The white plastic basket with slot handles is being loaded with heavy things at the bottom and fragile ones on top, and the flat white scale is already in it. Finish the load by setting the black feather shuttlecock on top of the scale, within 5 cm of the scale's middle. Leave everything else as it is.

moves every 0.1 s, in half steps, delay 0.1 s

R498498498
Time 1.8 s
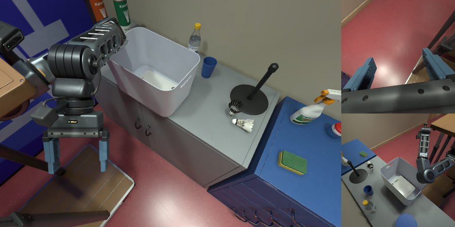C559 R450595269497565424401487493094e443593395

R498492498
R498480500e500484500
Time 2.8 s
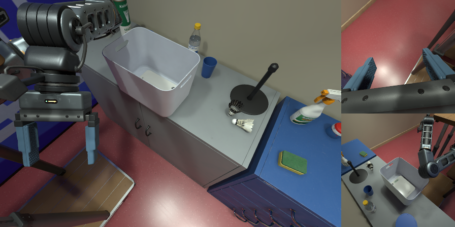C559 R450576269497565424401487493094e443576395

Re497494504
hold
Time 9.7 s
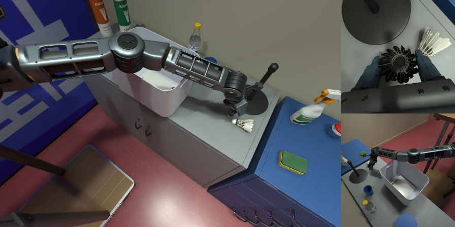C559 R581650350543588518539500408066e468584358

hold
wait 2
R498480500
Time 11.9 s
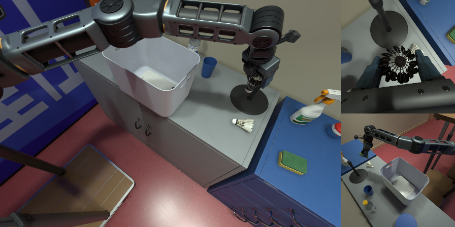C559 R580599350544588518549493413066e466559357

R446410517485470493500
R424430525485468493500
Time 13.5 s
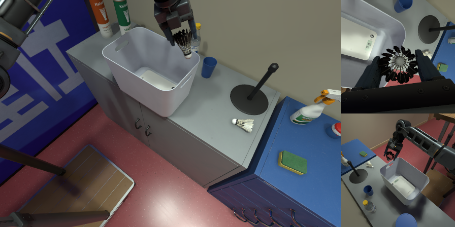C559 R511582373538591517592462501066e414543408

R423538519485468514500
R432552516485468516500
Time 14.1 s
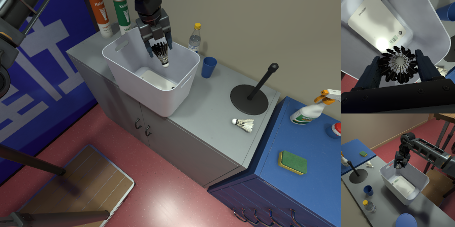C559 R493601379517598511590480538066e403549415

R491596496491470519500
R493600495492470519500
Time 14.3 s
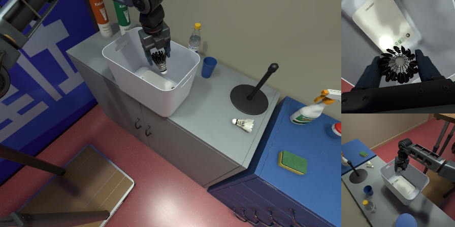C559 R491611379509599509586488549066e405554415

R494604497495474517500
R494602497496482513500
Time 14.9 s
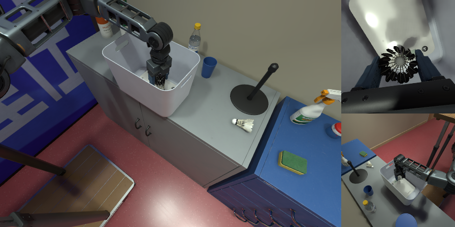C559 R490642379495600505577501563066e412570415

R480524523e474522511
R475516528502500500500
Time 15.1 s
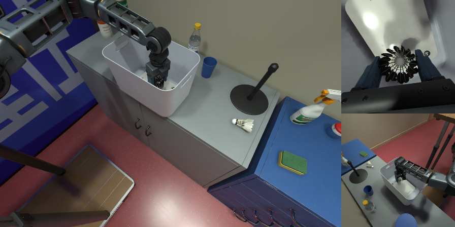C559 R488646381496600505577500563066e411573416

R469514535509500506500
R464520540514500513500
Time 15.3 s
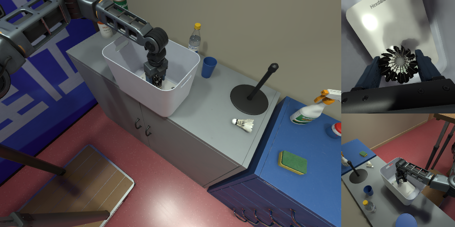C559 R486648384495600506577500563066e408575417

R464524542518500513500
R467526537516500513497
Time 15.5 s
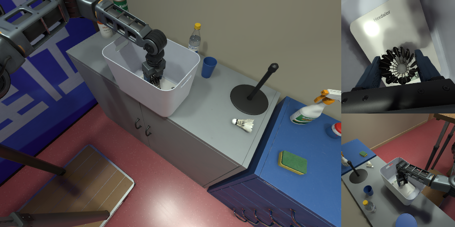C559 R482651389490599512577500563065e407574418

R472526530514500513500
R477526524514500513500
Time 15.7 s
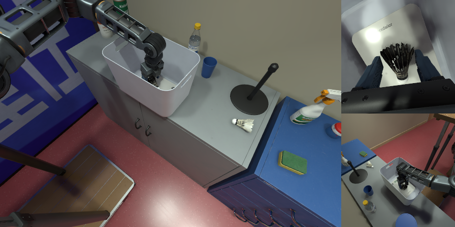C559 R479654393485597517577500563065e406573418

R482524521514500511500
R485522516511500508496
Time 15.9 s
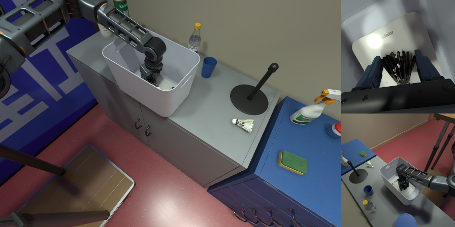C559 R476657396481596522577500563064e408574417

R490516508507500505509
hold
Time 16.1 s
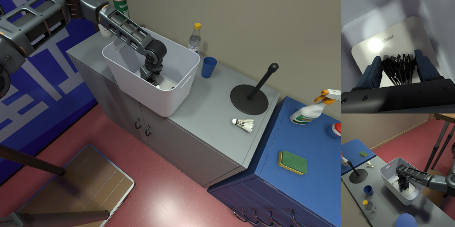C559 R476658397479594526577500563064e409574417

hold
hold
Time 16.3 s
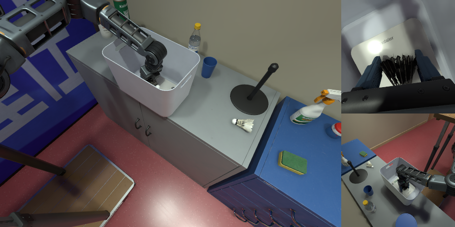C559 R476658398479594528578499563066e410573416

R494508499496500501509
hold
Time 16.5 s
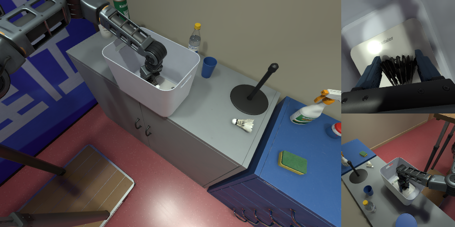C559 R476658398479594528578499563066e410573416

R494508497
hold
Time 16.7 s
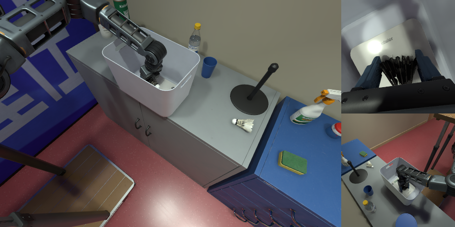C559 R475658398479594527578499563066e409574417

hold
R494508497498500502514
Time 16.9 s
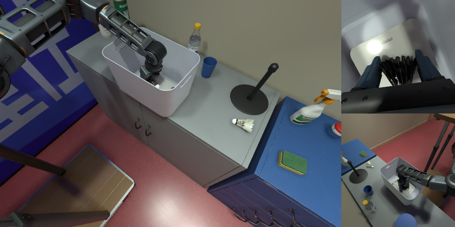C559 R475658398479594527578499563066e410574417

R494508497498500502508
hold
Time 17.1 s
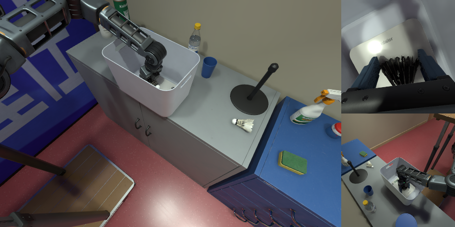C559 R475659398478594527578500563080e410574417

R498496498498498500497
R500496498500500500497
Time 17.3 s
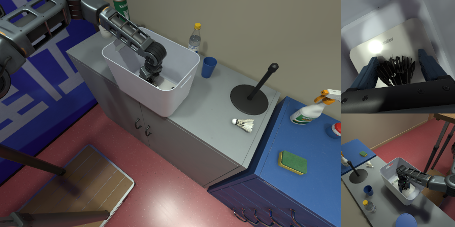C559 R475660398478594527578500563074e409574417

R500496498500500500500
R500486498
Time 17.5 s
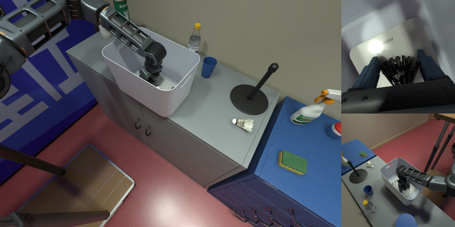C559 R475660398478594527578500563074e409574417

R498470498
R498446498
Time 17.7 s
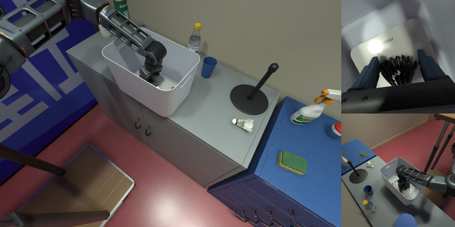C559 R475658398478594526577500563075e409574417

R500424498
R501406496500500498500
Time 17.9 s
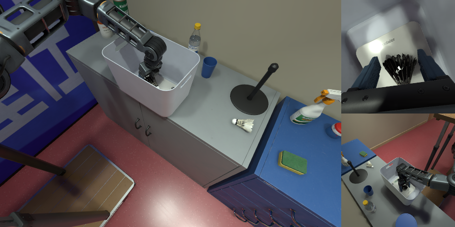C559 R475652398478594526577500563075e408571417

R503396494
R503414494500502498500e490466498
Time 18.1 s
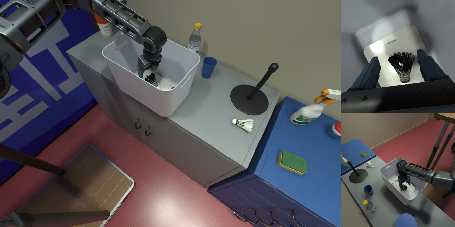C559 R475641397479594527578499563075e407565417

R501456496e491508504
Re492538509
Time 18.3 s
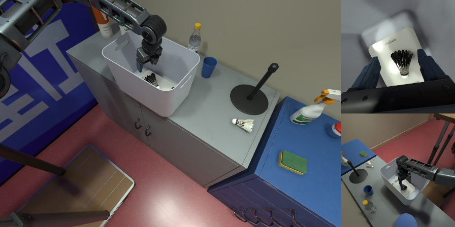C559 R476633397480594527578499562075e406560416

R500498498500500500519e497544508
R503468496499500494500e489490502
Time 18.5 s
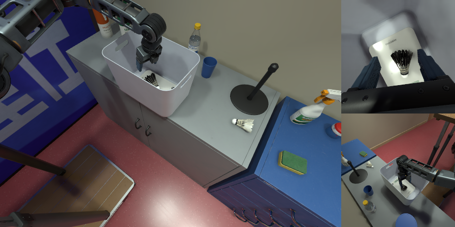C559 R476633397480594527578499562075e405564417

R507424493499502486500e476438498
R510394490500506478500
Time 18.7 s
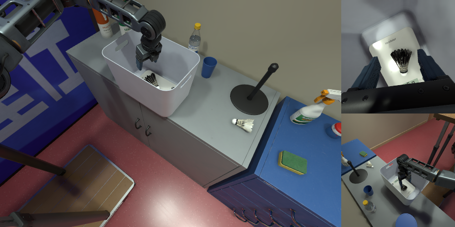C559 R476629397483595526578496562075e404564418

R512392490498506475500
R512396490498506477500e466486506
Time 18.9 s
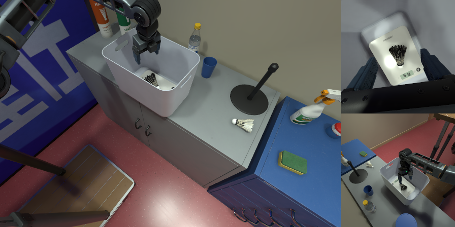C559 R477617395493596526579490560091e400556417

R512398490498506479500e482526511
R508418491499504484500e492530509
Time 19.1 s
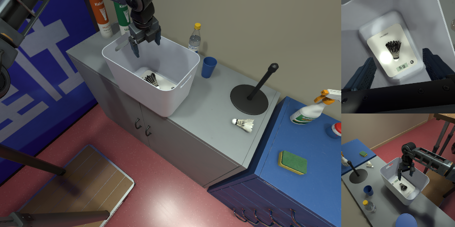C559 R479606394501597525579484559094e397553418

R505440495500502490500e498506502
R503466496
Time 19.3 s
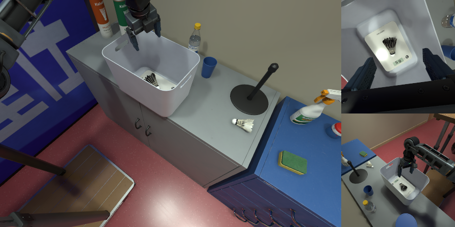C559 R480598394507597525579479558094e396557419

hold
hold
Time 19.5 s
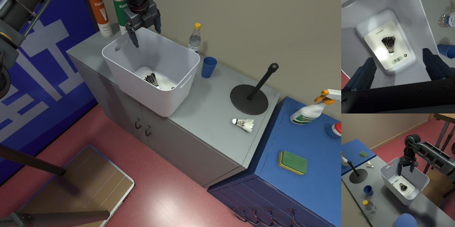C559 R480595394508597525579479558094e395556418

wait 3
R501498496
hold
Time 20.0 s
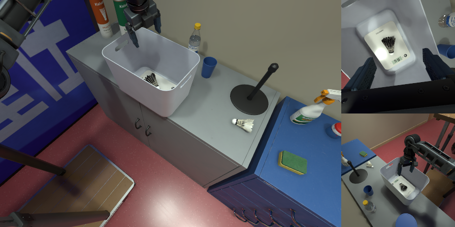C559 R480595394508597525579479558094e396556418

hold
hold
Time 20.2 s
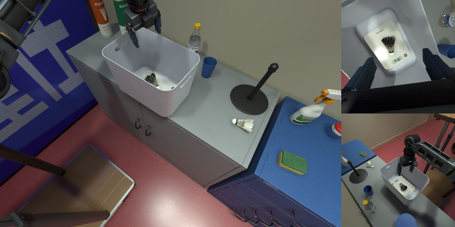C559 R480596394508597525579479558094e396556418

hold
hold
